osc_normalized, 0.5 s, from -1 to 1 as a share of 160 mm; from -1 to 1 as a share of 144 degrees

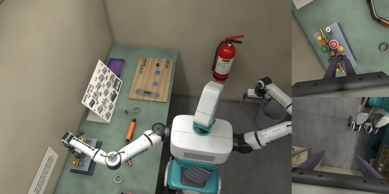R 382 -336 219, 0 0 -100, 0 100 0, 128. L -89 749 121, 0 0 -100, -29 -96 0, 27. Base. Camera -570 110 1600, 55 16 -82, 18 -98 -7

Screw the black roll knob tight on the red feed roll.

[0.000, 0.000, 0.000, 0.000, 0.000, 0.000, -1.00, -0.001, 0.001, -0.001, 0.000, 0.000, -0.415, 1.00, 0.000, 0.000, 0.000]
